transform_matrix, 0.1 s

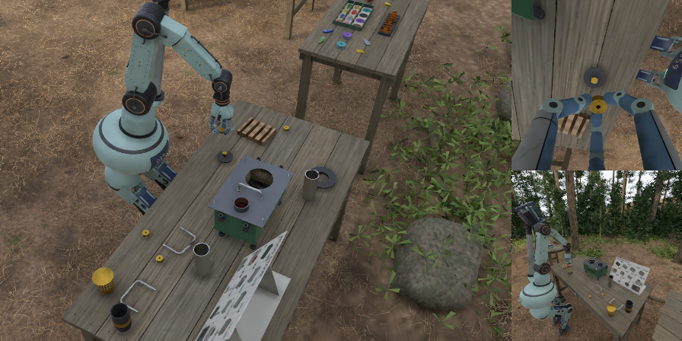R 300 90 180, 0 1 -100, -97 26 1, 21, tips 0 -16 146, 17 10 146, -17 9 146. Base. Camera 1046 -1326 1575, -27 65 -71, 90 42 5
matrix: -0.260 -0.966 -0.004 0.300 -0.966 0.260 0.010 0.090 -0.009 0.006 -1.000 0.180; gripper: 0.021; thumb: 0.000 -0.016 0.146; index: 0.017 0.010 0.146; middle: -0.017 0.009 0.146
base: 0.000 0.000 0.000

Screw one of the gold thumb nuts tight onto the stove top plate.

matrix: -0.310 -0.951 -0.006 0.317 -0.951 0.310 -0.002 0.056 0.003 0.005 -1.000 0.200; gripper: 0.007; thumb: 0.000 -0.007 0.141; index: 0.004 0.003 0.139; middle: -0.003 0.004 0.140
